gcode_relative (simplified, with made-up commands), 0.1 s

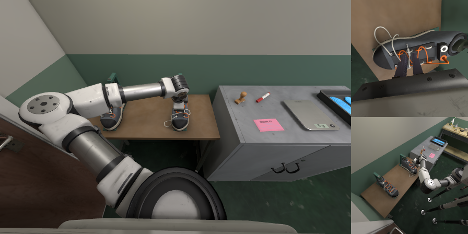R 716 -7 134, 44 0 -90, 90 1 44, 15. Base. Camera 246 1 604, 63 1 -77, 1 -100 0

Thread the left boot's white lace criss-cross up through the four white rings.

G91 G1 X-0.1 Y6.0 Z-0.5
